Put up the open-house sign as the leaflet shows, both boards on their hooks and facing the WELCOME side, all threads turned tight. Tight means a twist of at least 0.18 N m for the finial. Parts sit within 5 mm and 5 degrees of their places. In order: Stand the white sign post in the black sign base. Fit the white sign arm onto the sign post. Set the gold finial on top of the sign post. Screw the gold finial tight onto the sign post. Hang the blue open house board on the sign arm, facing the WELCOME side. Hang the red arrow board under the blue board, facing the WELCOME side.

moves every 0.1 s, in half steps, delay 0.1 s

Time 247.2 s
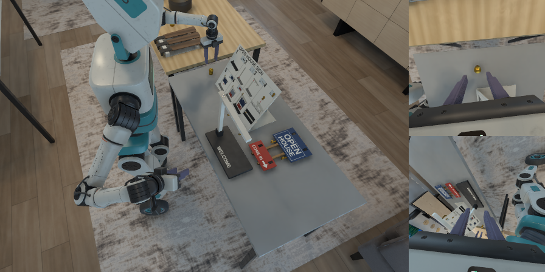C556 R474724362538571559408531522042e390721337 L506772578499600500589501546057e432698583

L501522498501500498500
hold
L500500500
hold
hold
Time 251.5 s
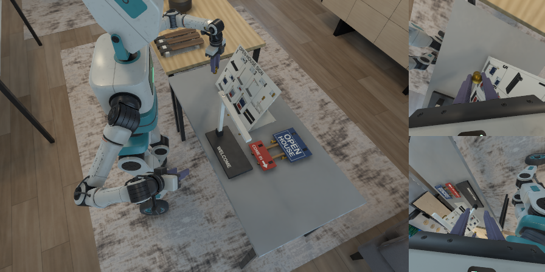C556 R474724362538571559408531522042e390722336 L511742527500600502551498586029e456690572

L507442409498470501500e557430460
L509442411498470499500e554432457
L509444411500470500500e550444448
L507442409500470500500e549438439
L507444409500472500500e544438433
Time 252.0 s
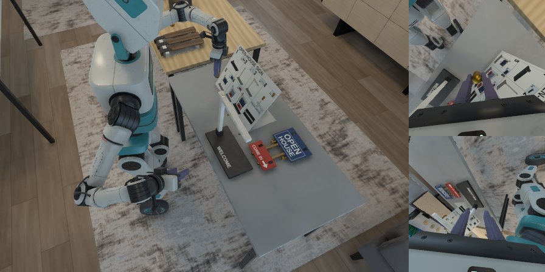C556 R474724362538571559408531522042e390721337 L513725499499600502522498598029e471672558

L507442409501472498500e536438431
L507442409499472498500e531440428
L507442410498472499500e526444422
L509442409500472500500e520442414
L509442409500470500500e513444412
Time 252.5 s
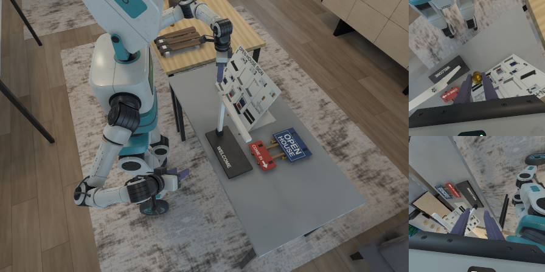C556 R474724362538571559408531522042e390722336 L515710477499600502498498600029e480656536

L507442409499470498500
L508446413501472498500
L508460419500476500500
L506480429500478500500
L504506457
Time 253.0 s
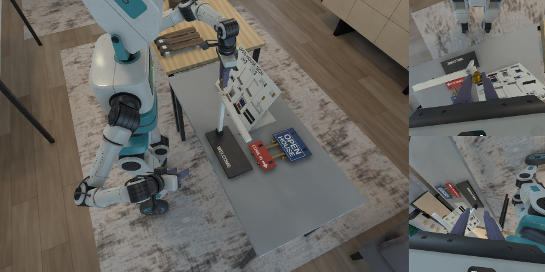C556 R474724362538571559408531522042e390722336 L517697453498600503472497596029e481647512

L501526488499496498500
L501524502
hold
hold
L499498498
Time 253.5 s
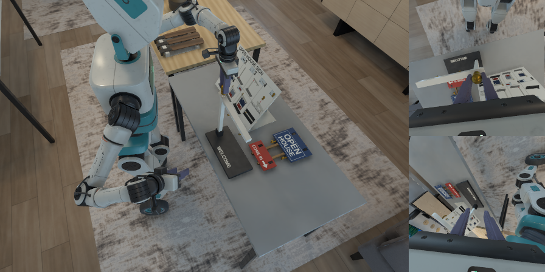C556 R474724362538571559408531522042e390722336 L518701450499600502468498595029e482649512

hold
hold
L500506500499500502500
L501512498
L501514498501502502500
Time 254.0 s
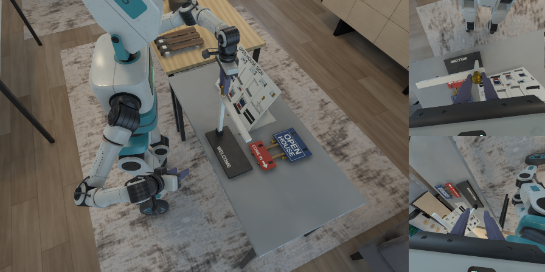C556 R474724362538571559408531522042e390722336 L518702449498600502468497595029e482649512

L500512500
L500512500500500500500
L500510500
L500506500
hold
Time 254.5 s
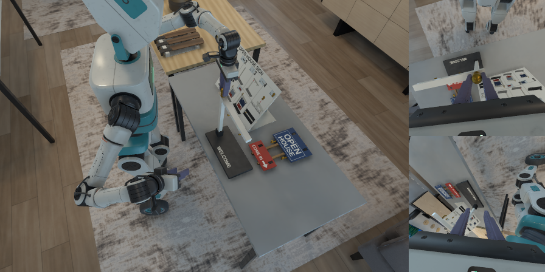C556 R474724362538571559408531522042e390722336 L517705449498600502469497595029e482651512

hold
L500502500500514500500
L500502500499532502500
L500502500499562502500
L500502500498588501500
L500502500497600503500
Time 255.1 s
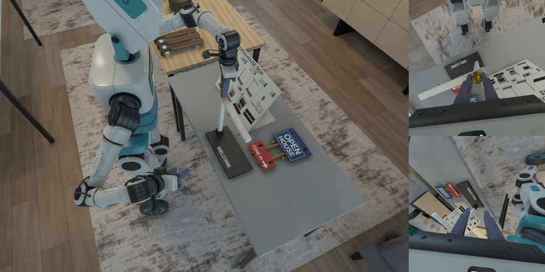C556 R474724362538571559408531522042e390722336 L517705449498600503503498600029e483652512

L501500498497602503500
L501500498497602503500
L501500498495602503500e499492504
L500500500495604503500
L500500500497604503500
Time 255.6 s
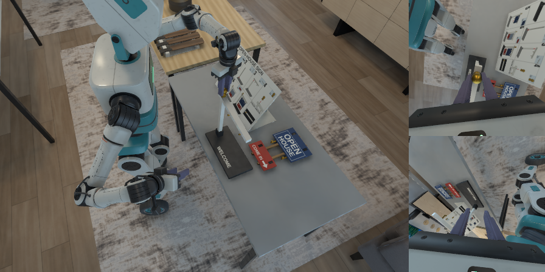C556 R474724362538571559408531522042e390721336 L518705449498600502589501546029e483653512

L498500499497602503500
L499500498497602503500e498494499
L500500500497602503500
L500500500499602504500
L500500500499602504500
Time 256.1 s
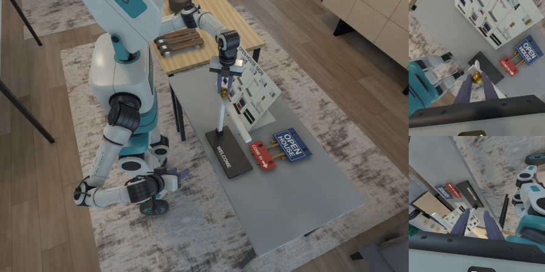C556 R474724362538571559408531522042e390721336 L517705449498600502592503461029e484654512

L500500500497604503500e499494498
L500500500497604503500e496486499
L500500500498602501500
L501500498498602501500
L501500498497604503500e501504498
